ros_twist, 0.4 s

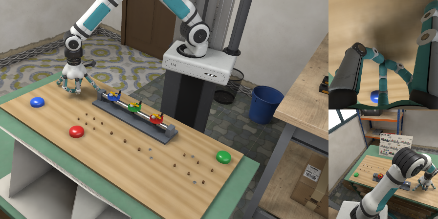R 413 -431 25, 0 0 -100, 99 17 0, 7, tips 0 -11 132, 102 -33 138, 7 9 132, -7 9 133, -102 -33 139. Base. Camera 1397 268 812, -78 -21 -58, -34 93 12

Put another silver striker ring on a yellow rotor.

twist: {linear: {x: 0.005, y: 0.112, z: 0.163}, angular: {x: -0.01, y: 0.00, z: -0.54}}
gripper: {position: 0.000}
thumb: {thumb_x: 0.000, thumb_y: 0.000, thumb_z: 0.000}
index: {index_x: 0.000, index_y: 0.000, index_z: 0.000}
middle: {middle_x: 0.000, middle_y: 0.000, middle_z: 0.000}
ring: {ring_x: 0.000, ring_y: 0.000, ring_z: 0.000}
little: {little_x: 0.003, little_y: 0.000, little_z: 0.000}
cmd_vel: {linear: {x: 0.000, y: 0.000}, angular: {z: 0.000}}
